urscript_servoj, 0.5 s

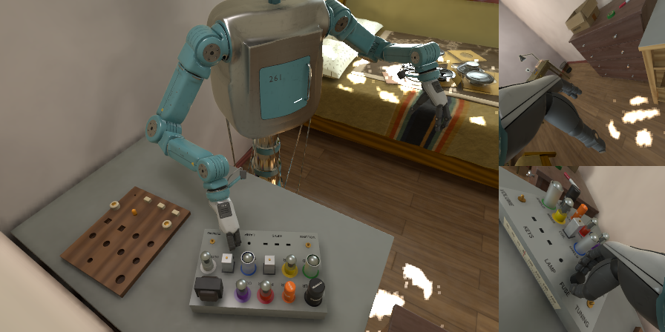R joints -1 39 -5 112 20 -68 32, 424 -369 78, 0 -1 -100, 98 -21 0, 28, tips 15 26 124, 24 68 125, 6 69 125. L joints -9 55 18 122 51 -75 17, 396 423 205, 0 0 -100, -100 0 0, 96, tips 15 12 123, 21 -106 124, 4 -106 125. Torso joints 435. Base. Camera 862 -517 816, -64 32 -70, 47 88 -3
servoj([-0.0255, 0.6817, -0.0942, 1.9536, 0.3404, -1.1820, 0.5562]) # right
rq_move(181) # right
set_thumb([0.015, 0.026, 0.124]) # right
set_index([0.024, 0.068, 0.125]) # right
set_middle([0.006, 0.069, 0.125]) # right
servoj([-0.1567, 0.9613, 0.3164, 2.1218, 0.8898, -1.3005, 0.2924]) # left
rq_move(0) # left
set_thumb([0.015, 0.012, 0.123]) # left
set_index([0.021, -0.106, 0.124]) # left
set_middle([0.004, -0.106, 0.125]) # left
set_torso([0.435])
set_base([0.000, 0.000, 0.0000])

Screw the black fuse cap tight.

servoj([0.1824, 1.0010, -0.3237, 1.6137, 1.4062, -0.9360, -0.7263]) # right
rq_move(180) # right
servoj([-0.1564, 0.9616, 0.3159, 2.1222, 0.8889, -1.3011, 0.2929]) # left
set_base([0.000, 0.000, -0.0002])
